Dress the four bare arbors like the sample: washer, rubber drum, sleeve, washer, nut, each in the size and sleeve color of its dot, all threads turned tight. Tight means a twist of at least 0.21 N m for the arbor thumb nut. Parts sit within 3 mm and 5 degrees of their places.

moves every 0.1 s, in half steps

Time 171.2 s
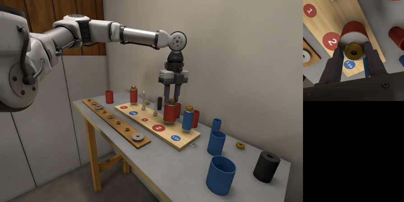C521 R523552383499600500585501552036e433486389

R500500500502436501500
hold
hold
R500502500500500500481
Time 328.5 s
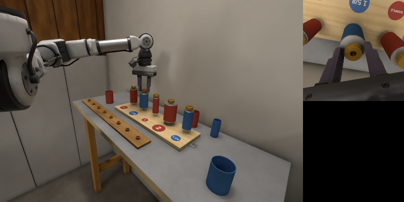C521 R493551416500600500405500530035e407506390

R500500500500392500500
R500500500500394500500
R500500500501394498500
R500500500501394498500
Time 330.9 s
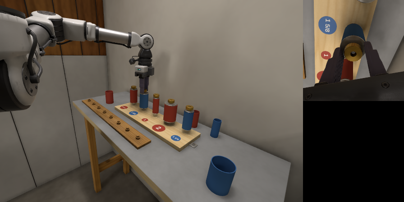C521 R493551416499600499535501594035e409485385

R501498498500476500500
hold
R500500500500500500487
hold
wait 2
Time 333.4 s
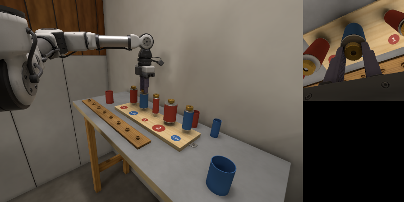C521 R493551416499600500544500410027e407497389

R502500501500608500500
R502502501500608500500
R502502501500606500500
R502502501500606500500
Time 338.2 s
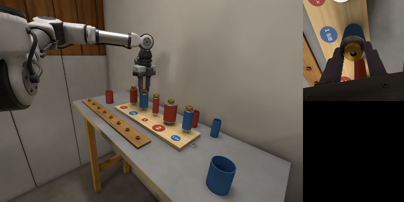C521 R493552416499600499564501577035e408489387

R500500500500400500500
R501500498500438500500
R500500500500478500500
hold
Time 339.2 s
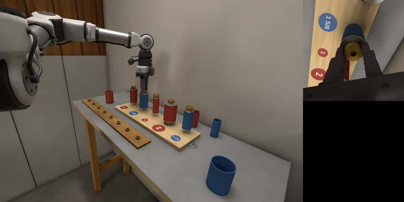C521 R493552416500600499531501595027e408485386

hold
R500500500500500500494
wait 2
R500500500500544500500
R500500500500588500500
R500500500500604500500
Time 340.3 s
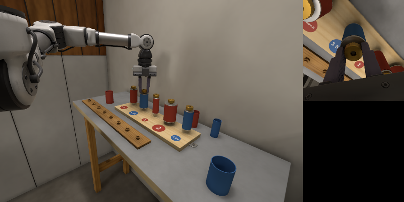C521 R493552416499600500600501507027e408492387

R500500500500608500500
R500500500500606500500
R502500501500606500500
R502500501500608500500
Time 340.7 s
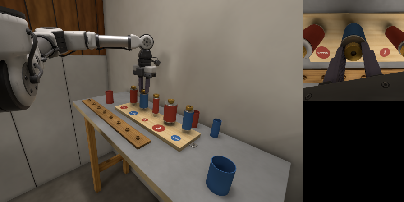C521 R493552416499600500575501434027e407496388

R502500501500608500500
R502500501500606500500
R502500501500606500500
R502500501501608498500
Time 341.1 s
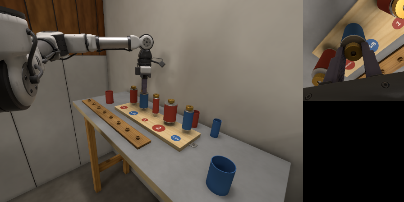C521 R493552416499600500507500400027e407499389

R502500501501608498500
R502500501500606500500
R502500501500606500500
R502500501500608500500
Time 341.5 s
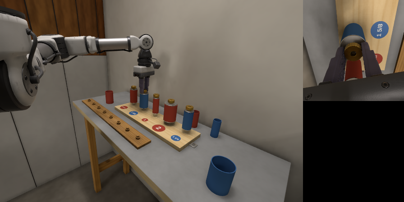C521 R493552416500600500434500425027e407502389

R500500500500608500500e501518503
R500500500500606500500
R500500500500606500500
R500500500500606500500
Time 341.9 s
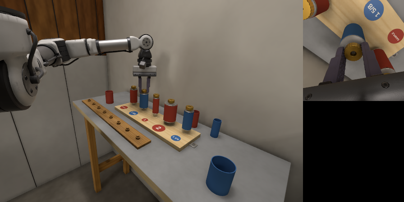C521 R493552416500600500400500493027e407505390

R500500500500608500500
R500500500500608500500
R500500500500606500500
R500500500500606500500
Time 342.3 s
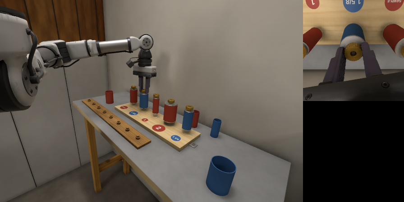C521 R494552416500600499425500566027e408507390

R500500500500600500510
R500500500500564500508
R500500500500524500500
hold
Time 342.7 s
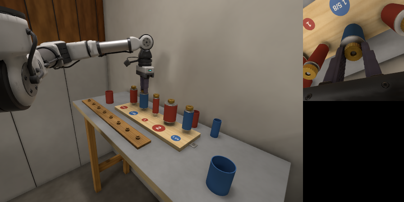C521 R494552416500600499455500589027e408508390

hold
hold
hold
hold
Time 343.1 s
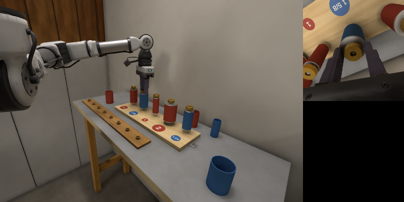C521 R494552416500600499455500589035e408508390

R500500500500494500500
R500500500500456500500
R500500500500416500500e500498500
R500500500500398500500
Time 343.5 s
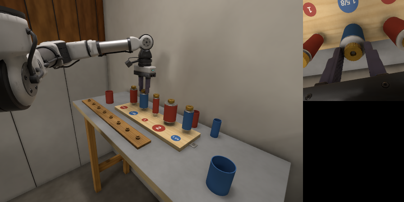C521 R494552416500600500423500564035e408507390

R500500500500394500500
R500500500500394500500
R500500500500394500500
R500500500500394500500
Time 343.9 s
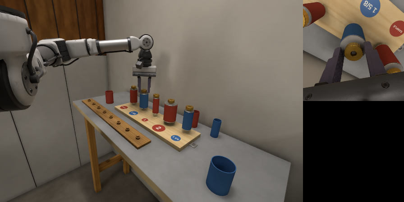C521 R494552416500600500400500492035e407505390

R500500500500392500500
R500500500500392500500e498496499
R500500500501394498500
R500500500501394498500
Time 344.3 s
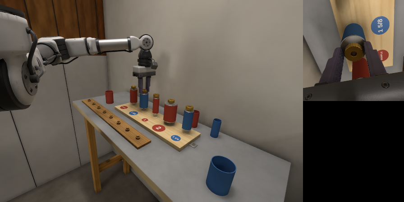C521 R494552416500600500435500424035e407504390

R500500500500394500500
R500498500500392500500
R500500500500392500500
R498500499498394499500
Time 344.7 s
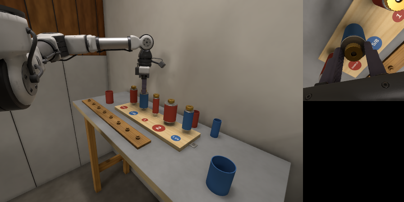C521 R494552416499600500509500400035e407501389

R500500500500394500500
R500500500500394500500
R500500500500394500500
R500500500500394500500
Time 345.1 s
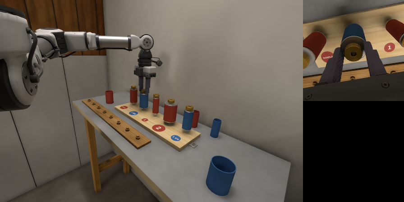C521 R493552416499600500576501435035e407497389

R500500500500392500500
R500500500500392500500e499490497
R500498500500394500500
R500500500500394500500
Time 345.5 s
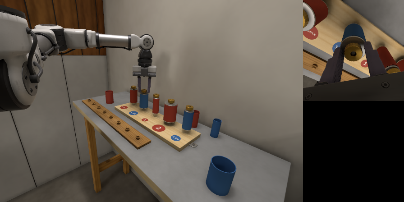C521 R493552416499600499600501509035e408494388

R500500500500394500500
R500500500500394500500
R500500500500394500500
R500500500500392500500
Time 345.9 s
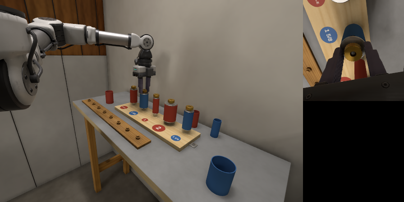C521 R493552416499600499564501576035e408489387

R501500498500400500500
R501500498500438500500
R500500500500476500500
hold
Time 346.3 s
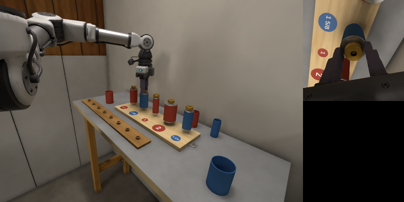C521 R493552416500600499531501595035e408486386

R500500500500500500481
R500500500
hold
hold
hold
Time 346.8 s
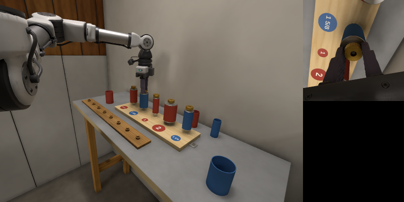C521 R493552416500600499531501595027e408486386

hold
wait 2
R500500500500546500500
R500500500500594500500
R500500500500612500500e497528507
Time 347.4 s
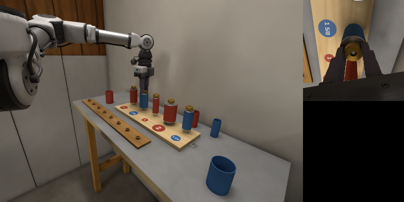C521 R493552416499600499560501580027e408488386

R500500500500612500500
R500500500500614500500
R500500500500614500500
R500500500500614500500
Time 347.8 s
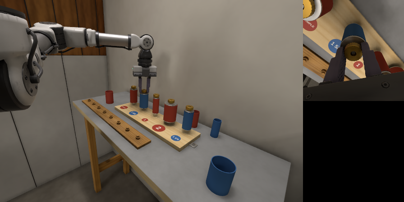C521 R493552416499600500600501509027e407493388

R499500502500614500500
R499500502500614500500
R502500501500612500500
R502500501500612500500e500522504
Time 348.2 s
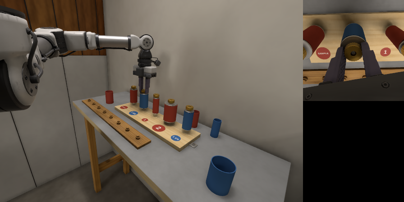C521 R493552416499600500574501433027e407497388

R502500501500614500500
R502500501500614500500
R502500501500614500500
R502500501501614498500
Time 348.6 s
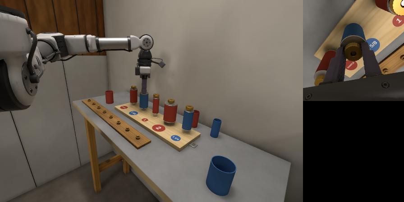C521 R493552416499600500510500401027e407501389

R502500501501614498500
R502500501500614500500
R502500501500608500500
R500500500500584500500
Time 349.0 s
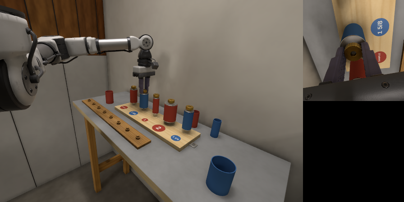C521 R493552416500600500426500432027e407503389

R500500500500560500500
R500500500500546500500
R500500500500542500500
R500500500500542500500
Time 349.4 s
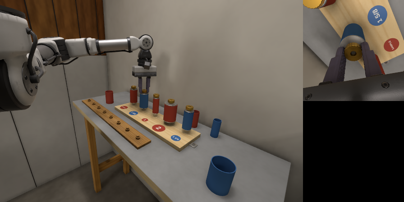C521 R493552416500600500406500465027e407504390

R500500500500544500500e504510502
R500500500500544500500
R500500500500542500500
R500500500500542500500
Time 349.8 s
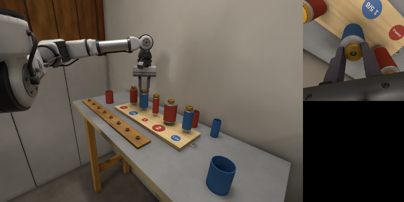C521 R493552416500600500400500493027e407506390

R500500500500542500500
R500500500500542500500
R500500500500542500500
R500500500500544500500
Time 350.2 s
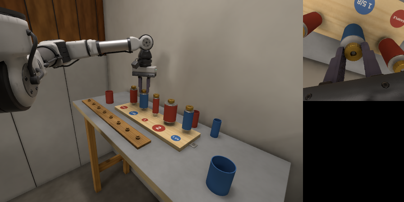C521 R494552416500600499404500527027e408507390

R500500500500544500500
R500500500500544500500
R500500500500542500500
R500500500500542500500
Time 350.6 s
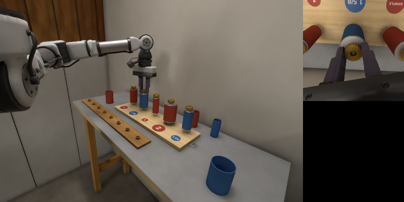C521 R494552416500600499417500556026e408507390

R500500500500542500500
R500500500500544500500
R498500499500542500500
R498500499500532500500
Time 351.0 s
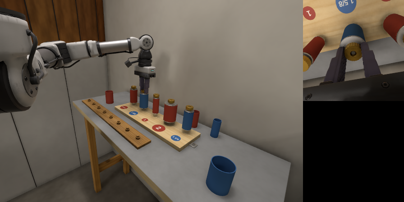C521 R494552416500600499438500578026e408508390

R500500500500490500500
hold
R500500500500490500500
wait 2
R500500500500504500500
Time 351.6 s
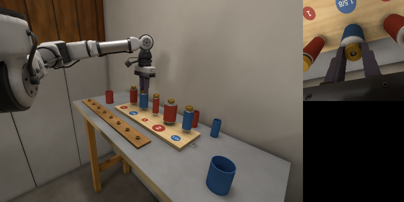C521 R494552416500600499435500576025e408508390

R500500500500508500500
R500500500500514500500
R500500500500516500500
R500500500500512500500
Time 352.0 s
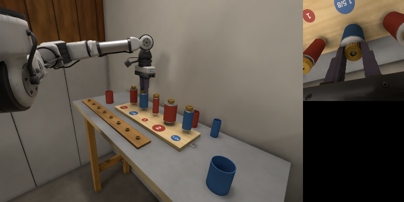C521 R494552416500600499440500580025e408508390

R500500500500510500500
R500500500500508500500
R500500500500508500500
R500500500500508500500
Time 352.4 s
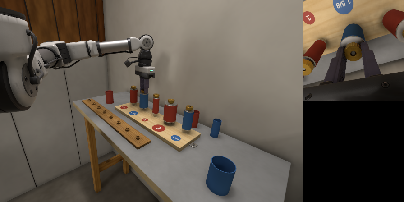C521 R494552416500600499443500582025e408508390

R500500500500498500500
hold
hold
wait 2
R500500500500500500512
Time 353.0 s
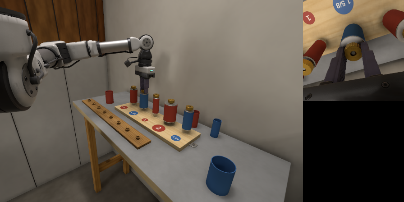C521 R494552416500600499443500582025e408508390

hold
hold
hold
hold
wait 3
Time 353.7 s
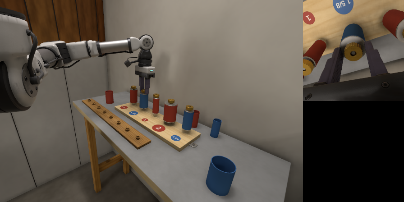C521 R494552416499600499443500582037e408508390

R496486498
R492470494500500500533
R476450477
R457438459e454440476
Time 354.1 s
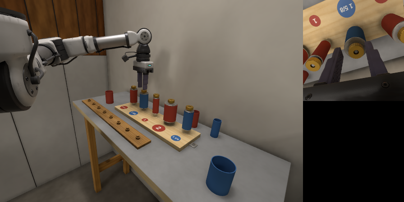C521 R490545413500600499443500582037e406505389

R442432450e439434466
R436434445
R441440447
R447448452
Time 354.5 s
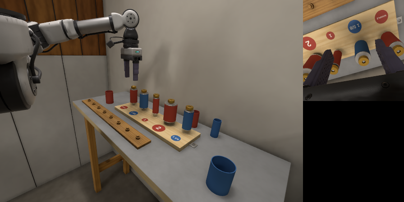C521 R478531402500600500443500582070e393494382

R461460466
R476476480
R491490491
R497498496
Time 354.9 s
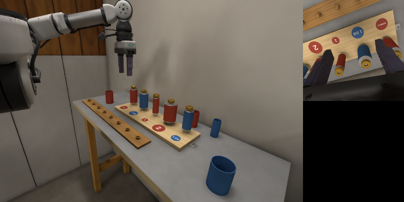C521 R473527398500600499443500582070e388492378

hold
hold
hold
hold
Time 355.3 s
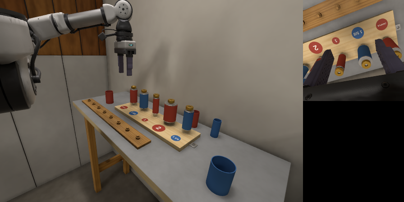C521 R473527398500600499443500582070e388492378

hold
hold
hold
hold
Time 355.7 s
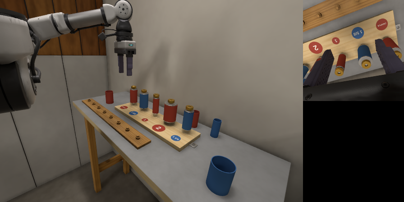C521 R473527398499600499443500582070e388492378

done
